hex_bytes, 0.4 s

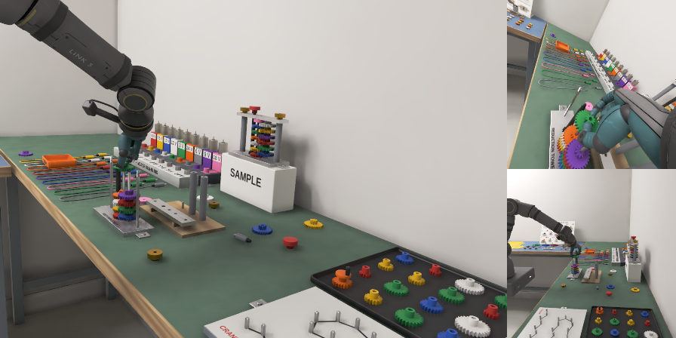R -260 214 897, -26 96 6, 4 -5 100, 6, tips 15 26 90, 15 51 92, 6 37 56. Base. Camera 333, 1 22 98, 100 -7 0

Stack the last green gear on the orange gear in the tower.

7ED7FD843800800800F97800800800800800800800800800800800800
